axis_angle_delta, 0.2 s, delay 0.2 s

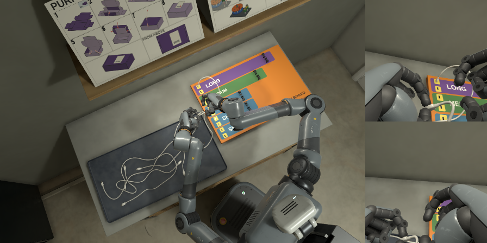R 582 -226 196, 21 45 -87, 73 -66 -16, 11, tips 17 27 108, 26 65 109, 6 43 75, -13 40 66. L 597 -192 152, -27 -73 -63, -96 24 15, 0, tips 17 -36 107, 24 -53 109, 6 -45 63, -14 -42 56. Base. Camera 325 154 1508, 22 -19 -96, -78 -62 -5

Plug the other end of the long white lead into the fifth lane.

right position: 0.9 1.9 -1.4; gripper: 1.1; thumb: 0.0 0.0 0.0; index: 0.0 0.0 0.0; middle: 0.0 0.0 0.0; ring: 0.0 0.0 0.1
left position: 0.0 0.0 0.0; gripper: 0.0; thumb: 0.2 -1.1 -0.5; index: -0.1 1.1 -0.7; middle: 0.0 0.0 0.0; ring: 0.0 0.0 0.0
base: 0.0 0.0 0.0
